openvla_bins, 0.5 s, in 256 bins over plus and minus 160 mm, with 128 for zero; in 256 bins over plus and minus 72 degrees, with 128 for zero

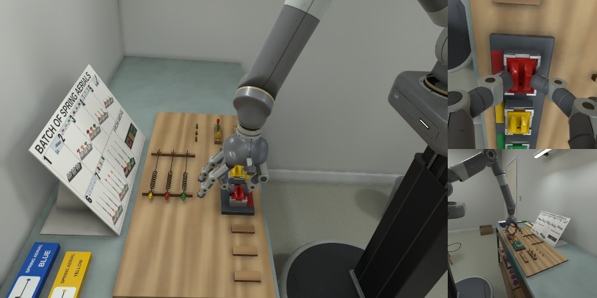R 40 103 925, -11 79 60, -99 -7 -9, 20, tips 0 -24 175, 30 101 173, 0 20 177, -30 100 174. Base. Camera 708, 8 -79 -60

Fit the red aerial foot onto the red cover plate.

128 129 129 128 128 129 9 128 126 129 128 125 129 128 132 129 128 126 129 128 128 128
